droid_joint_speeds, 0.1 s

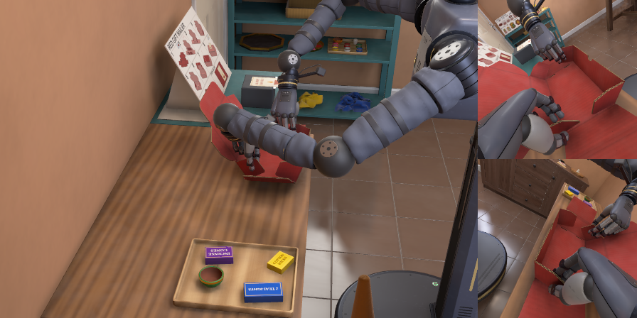R joints 87 47 -122 98 124 -34 -56, 446 -153 845, -14 0 -99, 14 99 -2, 0, tips 15 39 125, 23 53 125, 5 51 125, -10 43 56, -22 42 51. L joints 52 21 -53 66 87 -81 -59, 541 70 863, -17 1 -99, 5 100 0, 23, tips 15 -28 125, 23 -66 125, 6 -66 125, -10 -40 66, -22 -39 60. Torso joints 734. Base. Camera 361 1552 1763, 13 -85 -51, -99 -15 0

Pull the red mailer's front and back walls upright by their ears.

[0.00, 0.00, 0.00, 0.00, 0.00, 0.00, 0.00, 1.00, 0.000, 0.000, 0.000, 0.000, 0.000, 0.000, 0.000, 0.000, 0.000, 0.000, 0.000, 0.000, 0.000, 0.000, 0.000, 0.00, 0.00, 0.00, 0.00, 0.00, 0.00, 0.00, 0.85, 0.000, -0.022, 0.000, 0.000, 0.026, 0.000, 0.000, 0.023, 0.000, 0.000, 0.000, 0.000, 0.000, 0.000, 0.000, 0.000, 0.000, 0.000, 0.00]
